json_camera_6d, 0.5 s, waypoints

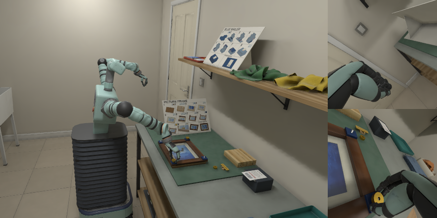R 63 314 1361, -6 94 32, 75 26 -62, 24, tips 14 22 105, 20 58 105, 6 59 106. L -192 -230 2107, -4 94 33, -96 5 -27, 0, tips 12 -36 104, 20 -41 105, 6 -43 105. Base. Camera 1635, 5 -94 -33
{"right": {"position": [0.063, 0.314, 1.361], "rotation": [0.664, -0.207, 0.719, 0.746, 0.255, -0.615], "gripper": 0.024, "thumb": [0.014, 0.022, 0.105], "index": [0.020, 0.058, 0.105], "middle": [0.006, 0.059, 0.106]}, "left": {"position": [-0.192, -0.230, 2.107], "rotation": [0.267, 0.325, -0.907, -0.963, 0.046, -0.267], "gripper": 0.000, "thumb": [0.012, -0.036, 0.104], "index": [0.020, -0.041, 0.105], "middle": [0.006, -0.043, 0.105]}, "base": [0.000, 0.000, 0.000]}

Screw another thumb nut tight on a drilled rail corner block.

{"right": {"position": [0.062, 0.316, 1.359], "rotation": [-0.264, -0.328, 0.907, 0.963, -0.030, 0.269], "gripper": 0.026, "thumb": [0.013, 0.020, 0.105], "index": [0.020, 0.059, 0.105], "middle": [0.006, 0.059, 0.106]}, "left": {"position": [-0.192, -0.230, 2.106], "rotation": [0.267, 0.327, -0.907, -0.963, 0.046, -0.267], "gripper": 0.000, "thumb": [0.012, -0.039, 0.103], "index": [0.020, -0.041, 0.105], "middle": [0.006, -0.041, 0.104]}, "base": [0.000, 0.000, 0.000]}
